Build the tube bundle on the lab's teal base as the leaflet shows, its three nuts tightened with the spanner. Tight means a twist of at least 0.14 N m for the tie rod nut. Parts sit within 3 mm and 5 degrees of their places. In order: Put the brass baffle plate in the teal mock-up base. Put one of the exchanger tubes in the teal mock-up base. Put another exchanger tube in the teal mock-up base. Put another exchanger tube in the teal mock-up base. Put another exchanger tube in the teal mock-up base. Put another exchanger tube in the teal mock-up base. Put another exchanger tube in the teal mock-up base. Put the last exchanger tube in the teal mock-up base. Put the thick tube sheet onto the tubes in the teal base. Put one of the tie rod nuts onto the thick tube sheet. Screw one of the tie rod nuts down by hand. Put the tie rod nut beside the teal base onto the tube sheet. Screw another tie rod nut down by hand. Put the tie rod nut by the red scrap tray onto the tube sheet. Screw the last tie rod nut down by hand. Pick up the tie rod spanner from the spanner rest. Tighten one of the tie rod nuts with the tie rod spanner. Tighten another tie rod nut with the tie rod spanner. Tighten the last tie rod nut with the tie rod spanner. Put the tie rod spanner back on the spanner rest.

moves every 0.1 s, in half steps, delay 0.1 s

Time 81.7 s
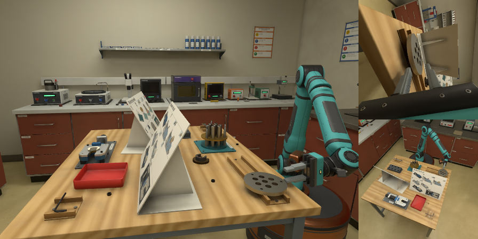C514 R591594423402513486487401498033

R454504494497500520500
R460500495
R474498497
hold
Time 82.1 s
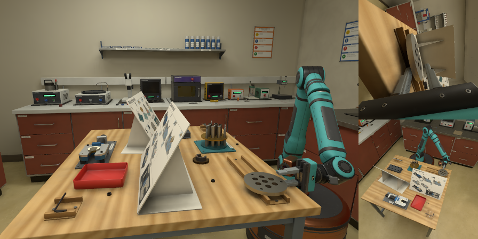C514 R584596422401504486496400499033

hold
R500498502
hold
hold
R502500502500500500467
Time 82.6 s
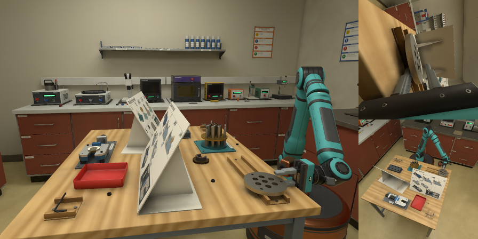C514 R583596422401503486497400500033

R502498500
R502476500
R502444500
R501412502
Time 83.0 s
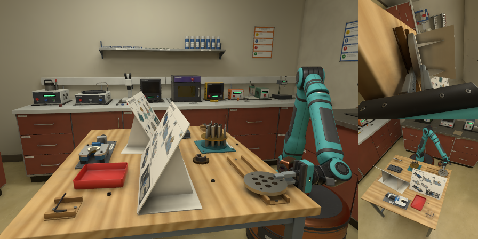C514 R583596422401504486496400499012

R503386503
R503362503498500508500
R503350505
R498344520
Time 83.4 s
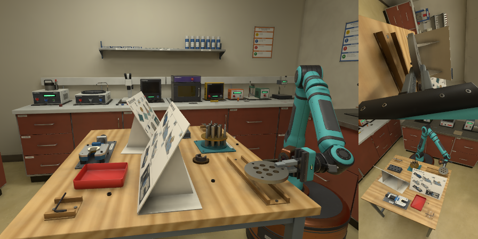C514 R583583422401506486494400498012

R493352544
R481380580498506508500
R473414611497512508500
R468450637498516508500
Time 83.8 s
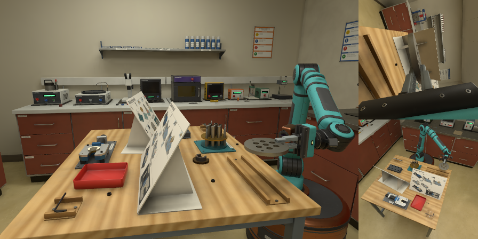C514 R581560429401505487495400499012

R464472648498516508500
R465484654498516508500
R465490656498516508500
R463492656498516508500
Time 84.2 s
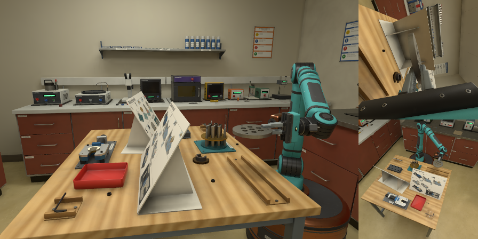C514 R576557450400505495495400499012

R463494656499516508500
R463494656499516508500
R465492657499516508500
R464492657499516508500
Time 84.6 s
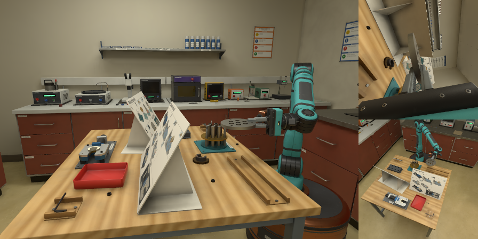C514 R569557474400504503496400500012

R465492657499516508500
R465494658500516508500
R466492658500516508500
R466494659500516508500
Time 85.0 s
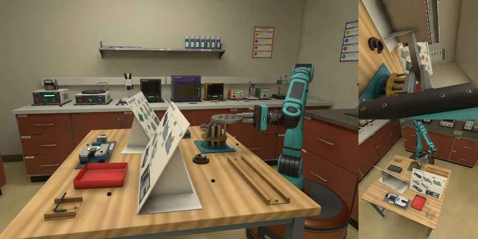C514 R564557497401503511497400500012

R466498651500516508500
R474522626500514508500
R483550592
R491562555501506506500
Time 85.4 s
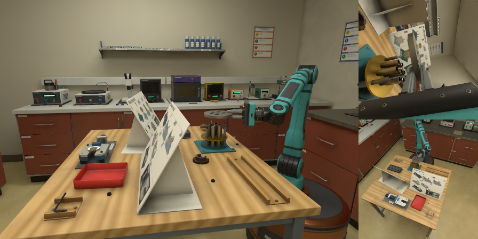C514 R559557517402502518498400500012

R497562527
R499540510
hold
hold
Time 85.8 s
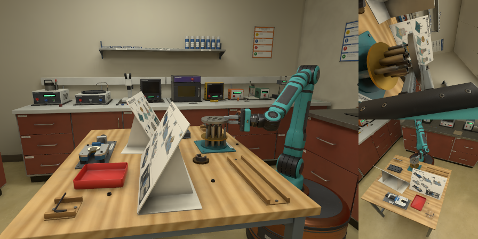C514 R557568524402502521498400500012

hold
hold
hold
R504498504
R504504506500500510500
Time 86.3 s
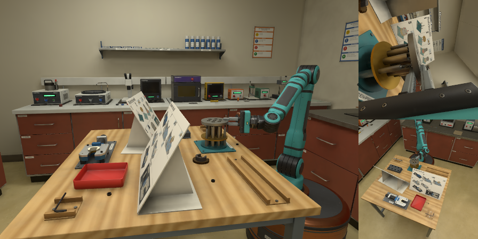C514 R557568524402502521498400500012

R504508506
R502506504500500510500
R502502502
hold
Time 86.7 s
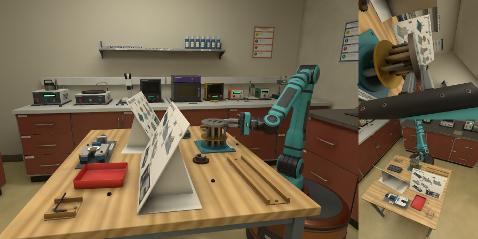C514 R557571524402500521500400500012

R502494500500500508500
hold
hold
hold
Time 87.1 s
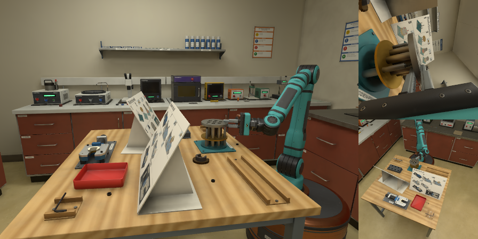C514 R557571524402500521500400500012

hold
hold
R502490502
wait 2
R504496502
R504502502
R504506503
R502510500
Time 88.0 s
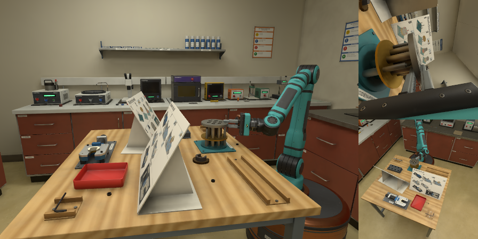C514 R558572524402500521500400500012

R502512502
R502514500
R502510502
hold
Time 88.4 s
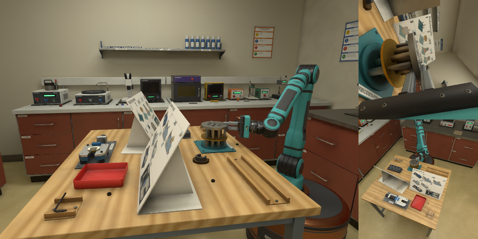C514 R557575524402500521500400500012

hold
hold
R502498501500500500516
hold
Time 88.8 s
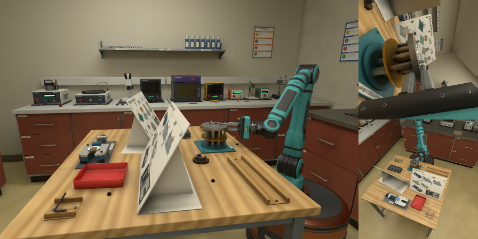C514 R557575524402499520501400500012

R502498501
hold
R506498501
R527498496
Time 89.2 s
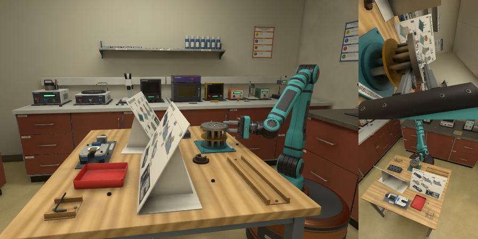C514 R557575524402500520500400500028

R551494492
R570478486
R573458485
R555432481504496501500
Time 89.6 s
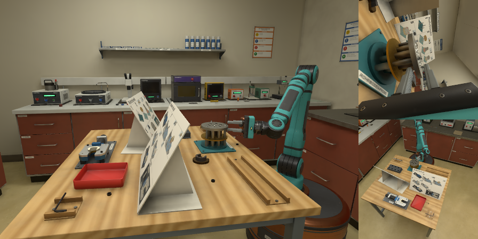C514 R566573522402499521501400500028

R529420470508486500500
R495434440522468499500
R473456406536448501500
R452482380551434499500
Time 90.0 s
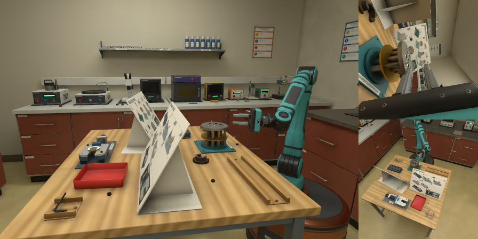C514 R568564517401499512501400495028

R446494368558428497500
R446502365565426496500
R447506367569428496500
R447510371572432494500
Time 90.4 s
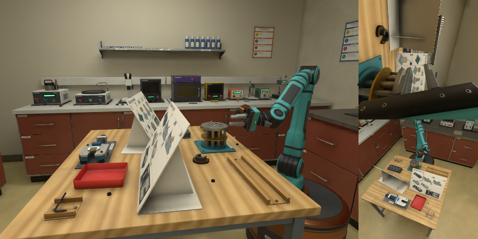C514 R559562495404503472508408463028

R450512377575436493500
R451514381578440492500
R451512383580440495500
R453512384578438498500
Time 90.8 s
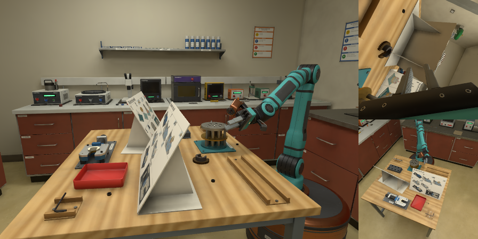C514 R551564476418523448522428434028

R452510383576434500500
R456510385572430502500
R457508385571428503500
R459506389568426504500
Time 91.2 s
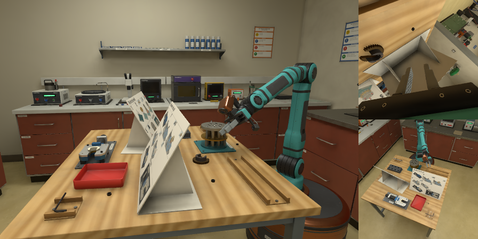C514 R544566461435543437543453423028

R457508394570428505500
R457510402573430505500
R459516413573436504500
R463532427564450504500
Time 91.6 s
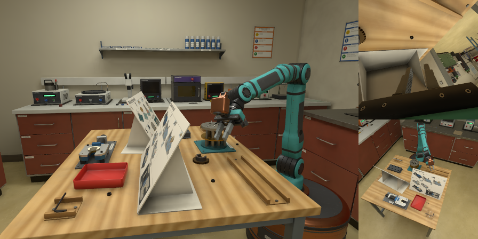C514 R537567444458565437572482433028

R467556441548464503500
R477586457528478504500
R485610471
R487614477
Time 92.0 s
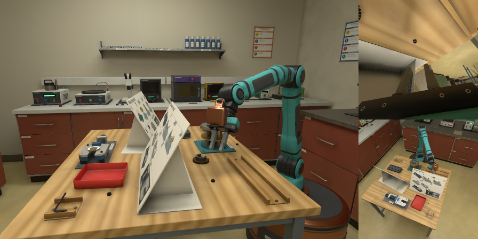C514 R532577435468579448584499446028

R487600480
R489568483
R496536490500500500500
hold
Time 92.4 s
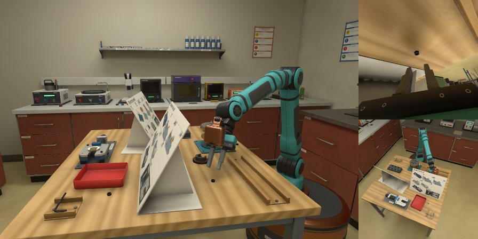C514 R530591432468580449585500447028

R503502501
hold
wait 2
R501512497
R501528494
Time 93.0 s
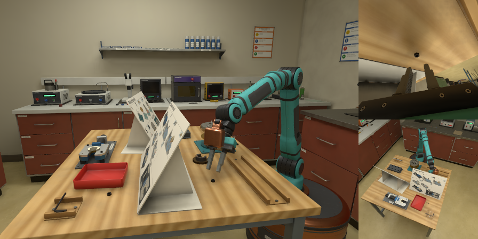C514 R530593432468580449585500447028

R500540493
R500542493
R502534496500498500500
R502528499
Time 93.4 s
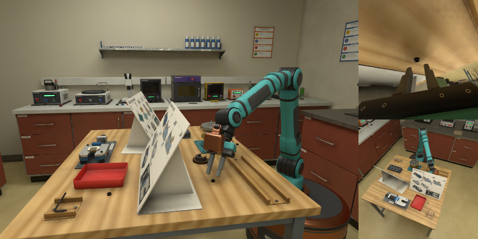C514 R530598430468580449585500447028

hold
hold
R503502501
hold
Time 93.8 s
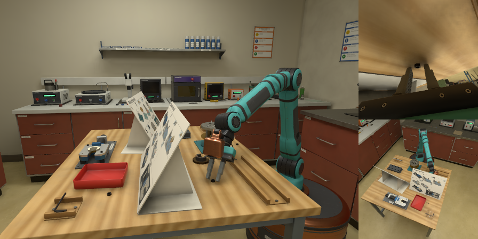C514 R530602430469580449585500448028

hold
hold
R501496502500500500472
hold
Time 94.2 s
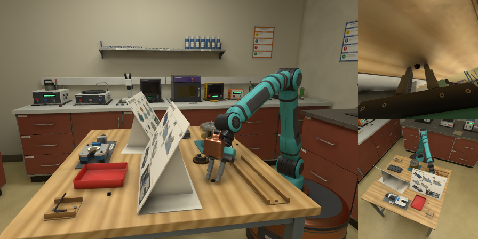C514 R530602430469580449585500448026

hold
hold
R504492502
R504472507
R503448517500502500500
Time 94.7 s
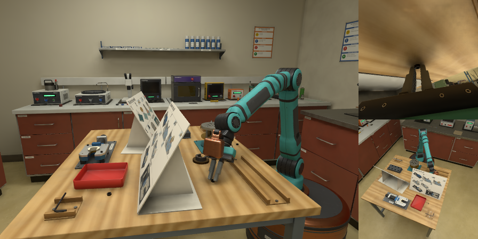C514 R530602430469580449585500448012

R504432545500508500500
R505428577502516499500
R506434607503524498500
R507438627503528498500
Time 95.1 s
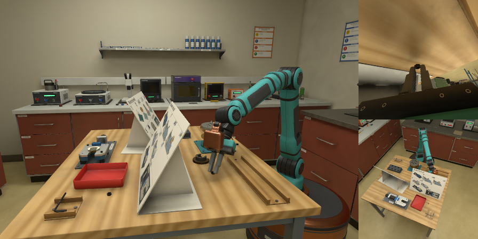C514 R530593437467580450583500444012

R508444636503530498500
R508446640503530498500
R509446643502532499500
R509446642501532499500
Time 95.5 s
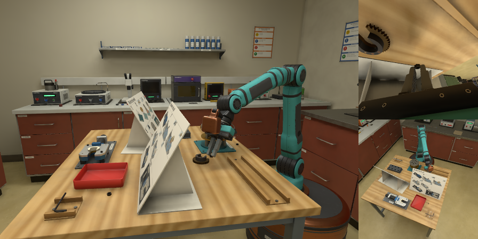C514 R531586454462581456575499433012

R507446643503534500500
R508446643501534501500
R508446643502536501500
R508446644500536503500
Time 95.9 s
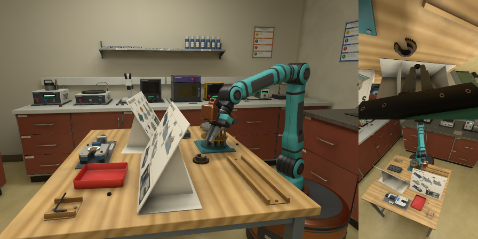C514 R532578475455582463562499422012

R507444644500538503500
R506446643501538503500
R508450635500538504500
R507458624500536504500
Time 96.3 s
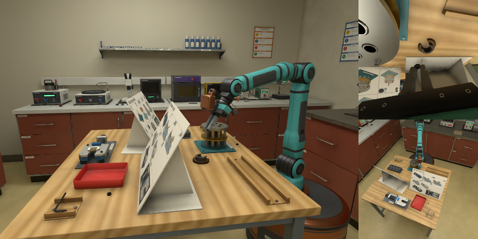C514 R533570497448581472546499411012

R507482594500528504500
R505506562
R503516533
R501512515
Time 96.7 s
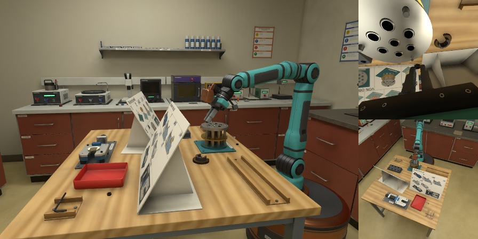C514 R534566513443580480532499405012

hold
hold
hold
hold
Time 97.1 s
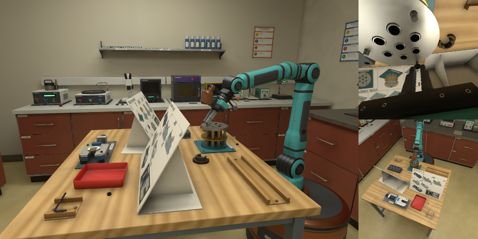C514 R533568514443580481531500405012

hold
hold
R502500501
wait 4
R504502501
R504508501
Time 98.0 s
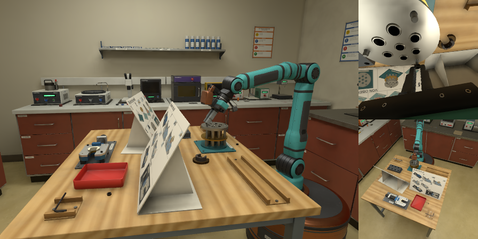C514 R533568514443580481531500405012

R504512501
R502514501
hold
hold
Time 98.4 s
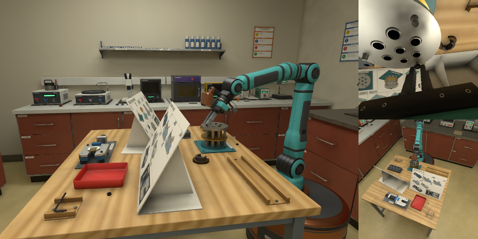C514 R534570514443580481531500405012

hold
R502500501500500500510
hold
hold
hold
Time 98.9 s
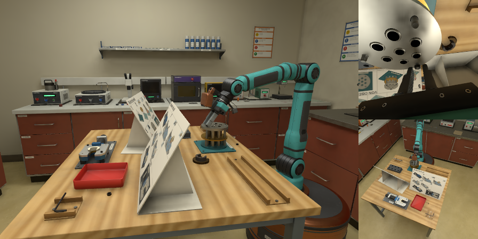C514 R533571514443580481531500405022

R504498501504494499500
R504498499525468493500
R505500497549436487500
R506500496564408481500
R508500497569390475500
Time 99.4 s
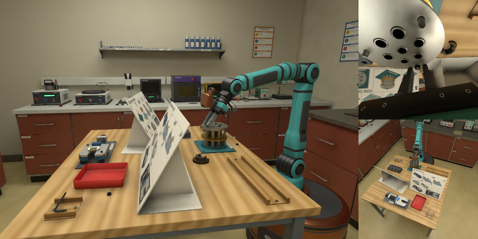C514 R534571514449584483547511413022

R509500501566382471500
R509500502561376468500
R507500505552374466500
R505500506544370463500
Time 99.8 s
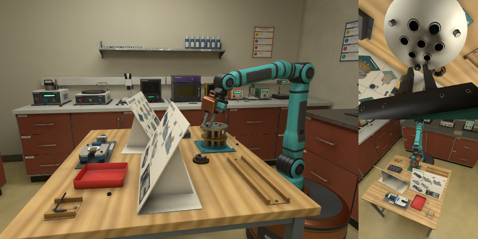C514 R535572514470595490590524463022

R504500507536370462500
R503500508530368460500
R502500506522368469500
R503498505513374481500
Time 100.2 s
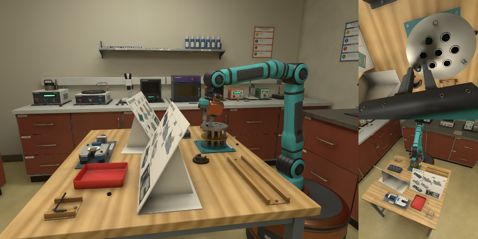C514 R535572514491600497597510524022

R503498503506406492500
R503496502502444497500
hold
hold
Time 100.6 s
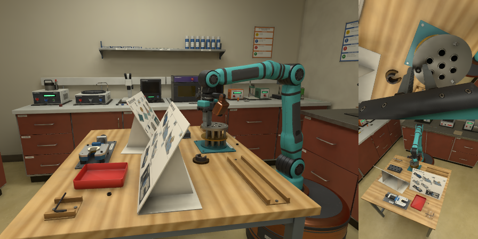C514 R535572515500600500570500572022

hold
hold
R503496503500500500478
hold
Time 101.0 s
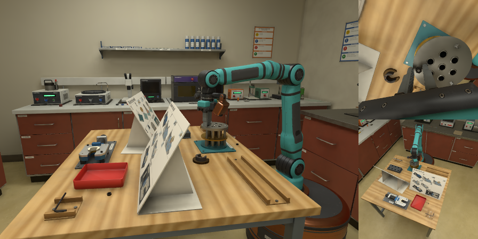C514 R535572515500600500567500574020

hold
hold
R501496501499508501500
R501496501499546501500
R501496501499590501500
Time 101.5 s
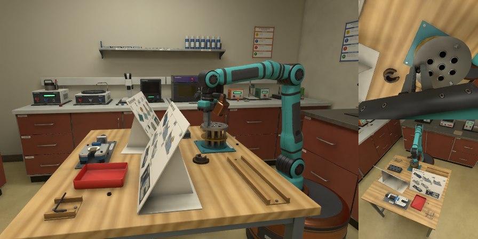C514 R535572515500600500568500573012

R501498501500628500500
R502498501500646500500
R502496501499652502500
R502496501499656502500
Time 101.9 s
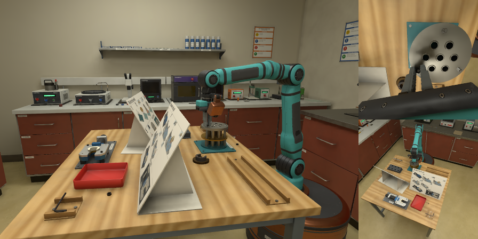C514 R535572515501600500598499519012

R502496500500656502500
R500496500500656502500
R500496500501656502500
R500496500501658502500
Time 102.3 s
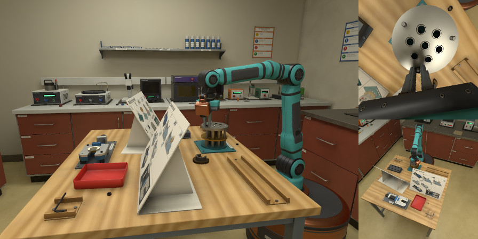C514 R535573515501600500581500441012

R500498500500658503500
R500498500500658503500
R500498500501656503500
R500498502500656502500
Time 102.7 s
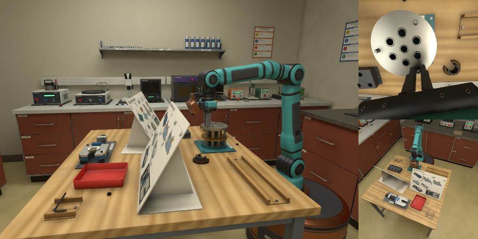C514 R535573515501600500511500401012

R500498502500656502500
R500498502500658502500
R501498502501658502500
R501496502501658502500
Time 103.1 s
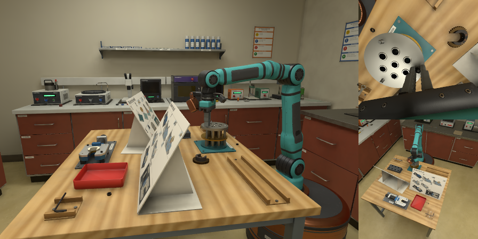C514 R535573515500600500443500418012

R501496501500656500500
R501496503500656500500
R501498503500656500500
R502498502500658500500
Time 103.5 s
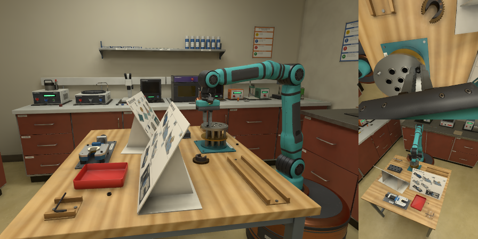C514 R535573515500600500400500496012

R500498502500658500500
R501498502500650500500
R501496502500610500500
R501496502500566500500
